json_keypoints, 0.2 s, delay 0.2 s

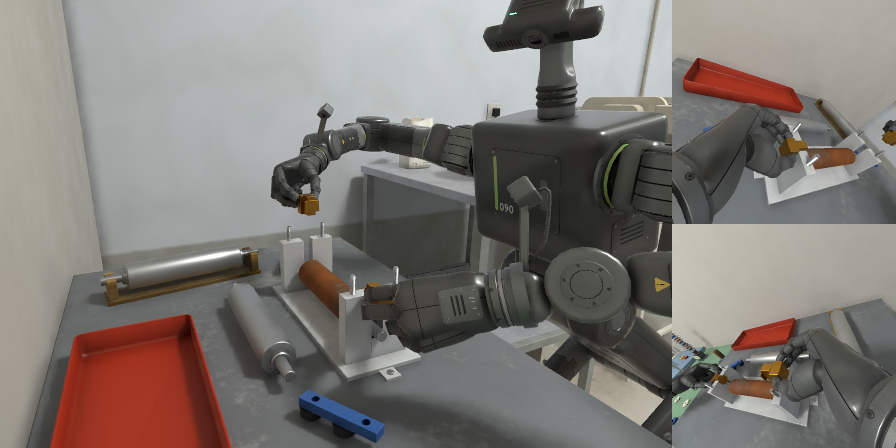R 475 -167 167, 3 90 -44, 100 -3 1, 21, tips 15 29 124, 23 65 125, 6 65 125, -10 42 57, -22 41 52. L 481 147 100, 6 -90 -43, -100 -6 -2, 21, tips 15 -27 124, 24 -62 126, 7 -63 126, -10 -42 56, -22 -42 51. Base. Camera 738 584 340, -39 -88 -27, -92 40 0
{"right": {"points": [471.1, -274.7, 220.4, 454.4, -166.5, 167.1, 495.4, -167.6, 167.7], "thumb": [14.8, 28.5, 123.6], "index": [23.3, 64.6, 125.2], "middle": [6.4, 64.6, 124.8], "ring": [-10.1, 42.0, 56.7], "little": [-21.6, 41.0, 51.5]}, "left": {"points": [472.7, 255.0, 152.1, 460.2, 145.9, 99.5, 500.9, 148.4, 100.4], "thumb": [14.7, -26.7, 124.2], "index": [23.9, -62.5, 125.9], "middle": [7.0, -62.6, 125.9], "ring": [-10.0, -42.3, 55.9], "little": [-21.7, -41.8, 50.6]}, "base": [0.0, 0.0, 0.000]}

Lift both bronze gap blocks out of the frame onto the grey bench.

{"right": {"points": [400.0, -323.6, 185.7, 399.6, -216.9, 129.2, 425.9, -219.8, 129.7], "thumb": [17.2, 48.0, 117.6], "index": [21.8, 54.4, 122.2], "middle": [5.5, 54.6, 120.7], "ring": [-10.5, 41.5, 57.1], "little": [-21.0, 40.8, 52.1]}, "left": {"points": [472.0, 254.3, 181.2, 466.8, 145.6, 129.0, 492.5, 147.2, 129.5], "thumb": [17.2, -48.5, 117.5], "index": [22.4, -51.2, 122.6], "middle": [6.0, -50.8, 121.3], "ring": [-10.1, -42.6, 55.7], "little": [-21.3, -41.8, 50.6]}, "base": [-0.1, -0.1, 0.000]}
